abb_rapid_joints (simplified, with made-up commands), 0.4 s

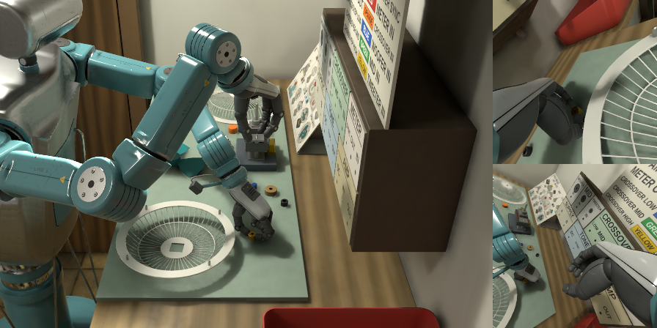R joints 109 34 -46 77 80 -100 2, 601 -212 1137, 0 0 -100, 79 62 0, 24, tips 15 28 124, 24 66 125, 6 66 126. L joints 94 -5 -92 65 55 -58 50, 601 -131 812, 0 0 -100, -86 50 0, 6, tips 19 -32 106, 18 -60 108, 6 -44 65. Torso joints 191. Base. Camera 573 -1144 1671, 1 84 -54, 100 -1 1
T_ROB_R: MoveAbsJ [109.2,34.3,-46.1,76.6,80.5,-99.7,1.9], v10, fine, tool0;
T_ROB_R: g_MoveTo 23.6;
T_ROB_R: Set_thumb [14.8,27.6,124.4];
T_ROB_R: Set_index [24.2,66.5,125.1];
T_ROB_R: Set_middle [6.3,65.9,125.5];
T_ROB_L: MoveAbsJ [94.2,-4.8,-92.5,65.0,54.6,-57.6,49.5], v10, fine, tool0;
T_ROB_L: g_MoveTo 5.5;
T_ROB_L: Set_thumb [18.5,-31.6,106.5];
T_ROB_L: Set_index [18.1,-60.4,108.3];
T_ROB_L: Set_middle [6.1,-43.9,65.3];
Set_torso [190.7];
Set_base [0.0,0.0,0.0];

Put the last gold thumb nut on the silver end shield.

T_ROB_R: g_MoveTo 23.8;
T_ROB_R: Set_thumb [14.7,27.3,124.4];
T_ROB_R: Set_index [24.3,66.6,125.1];
T_ROB_R: Set_middle [6.3,66.1,125.6];
T_ROB_L: MoveAbsJ [95.3,-4.6,-92.4,65.6,55.6,-58.1,49.6], v20, fine, tool0;
T_ROB_L: g_MoveTo 0.0;
T_ROB_L: Set_thumb [18.4,-34.2,104.9];
T_ROB_L: Set_index [19.1,-54.9,105.7];
T_ROB_L: Set_middle [6.1,-44.9,62.8];
Set_base [0.0,0.1,0.0];
